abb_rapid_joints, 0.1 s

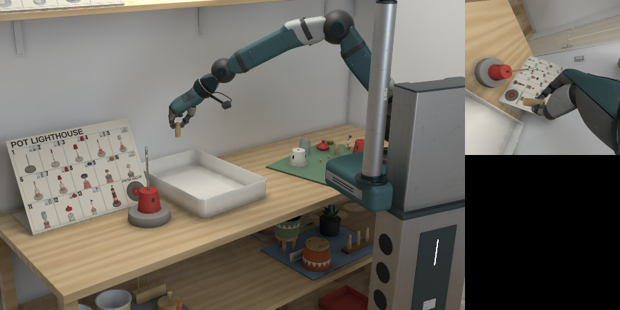R joints -57 28 91 14 -47, 438 557 296, 54 3 -84, -5 100 0, 5, tips 16 33 124, 15 61 125, 6 45 63. Torso joints 610. Base. Camera -1275 1140 833, 86 -39 -33, -41 -91 0
MoveAbsJ [-57.1,28.1,90.5,13.5,-47.3], vmax, fine, tool0;
g_MoveTo 5.0;
Set_thumb [15.8,33.1,124.3];
Set_index [15.4,60.9,125.4];
Set_middle [6.3,45.2,62.7];
Set_torso [610.3];
Set_base [0.0,0.0,0.0];

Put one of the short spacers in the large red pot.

MoveAbsJ [-60.4,32.8,81.2,17.5,-47.0], vmax, fine, tool0;
g_MoveTo 0.0;
Set_thumb [17.0,41.8,122.0];
Set_index [16.3,52.9,122.6];
Set_middle [6.2,45.2,62.6];
Set_base [0.2,0.0,0.0];
